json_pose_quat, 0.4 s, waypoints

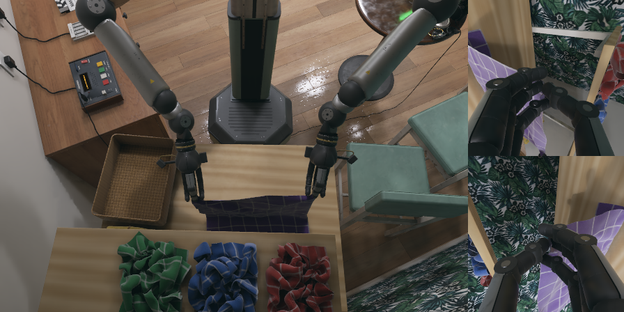R 766 -186 1034, 81 15 -56, -56 -10 -83, 0, tips 0 -4 145, 23 -1 145, 0 12 149, -23 -5 144. L 756 183 1065, 81 -14 -57, 56 -10 82, 0, tips 0 3 144, 23 -7 145, 0 -10 149, -23 5 144. Base. Camera 1026 -31 2008, -38 -3 -93, -3 100 -3
{"right": {"position": [0.766, -0.186, 1.034], "rotation": [0.358, -0.678, 0.568, -0.299], "gripper": 0.000, "thumb": [0.000, -0.004, 0.145], "index": [0.023, -0.001, 0.145], "middle": [0.000, 0.012, 0.149], "ring": [-0.023, -0.005, 0.144]}, "left": {"position": [0.756, 0.183, 1.065], "rotation": [0.352, 0.679, 0.569, 0.301], "gripper": 0.000, "thumb": [0.000, 0.003, 0.144], "index": [0.023, -0.007, 0.145], "middle": [0.000, -0.010, 0.149], "ring": [-0.023, 0.005, 0.144]}, "base": [0.000, 0.000, 0.000]}

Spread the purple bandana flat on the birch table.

{"right": {"position": [0.731, -0.186, 1.000], "rotation": [0.343, -0.686, 0.573, -0.288], "thumb": [0.000, 0.008, 0.140], "index": [0.023, 0.000, 0.145], "middle": [0.000, -0.001, 0.144]}, "left": {"position": [0.717, 0.182, 1.022], "rotation": [0.337, 0.687, 0.576, 0.287], "thumb": [0.000, -0.006, 0.139], "middle": [0.000, 0.002, 0.144]}}
